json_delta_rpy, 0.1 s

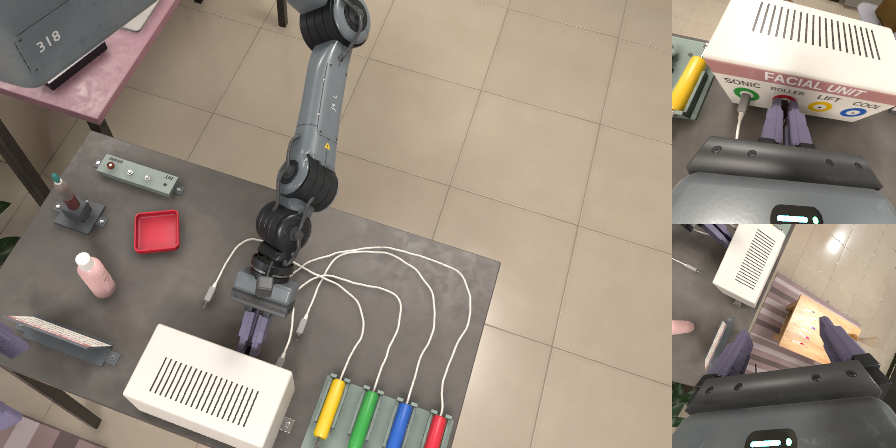R 344 -396 1026, 47 14 -87, 78 -53 34, 94. L 457 -136 764, 28 -75 -60, -94 -35 0, 11. Base. Camera 772 -318 1833, -29 37 -88, 77 64 2

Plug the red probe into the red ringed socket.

{"left": {"position": {"x": 0.1, "y": -1.6, "z": 0.0}, "grip": 0.26}}
